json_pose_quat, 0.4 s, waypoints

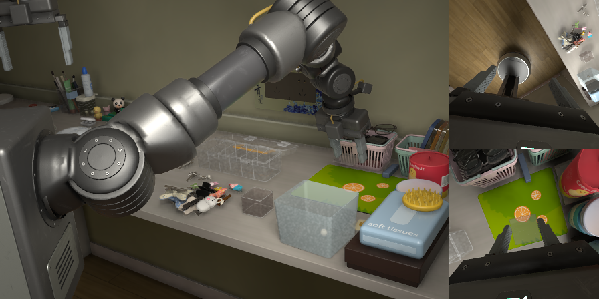R 539 -699 103, 23 -24 -94, -70 -71 0, 55. L 453 -62 398, 0 0 -100, 0 -100 0, 110. Camera -575 -417 577, 93 1 -36, -3 -100 -9
{"right": {"position": [0.539, -0.699, 0.103], "rotation": [0.067, 0.912, -0.375, 0.156], "gripper": 0.055}, "left": {"position": [0.453, -0.062, 0.398], "rotation": [0.000, -1.000, 0.000, 0.000], "gripper": 0.110}}

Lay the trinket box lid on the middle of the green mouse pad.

{"right": {"position": [0.565, -0.717, 0.040], "rotation": [0.063, 0.916, -0.360, 0.163], "gripper": 0.052}, "left": {"position": [0.453, -0.063, 0.398]}}
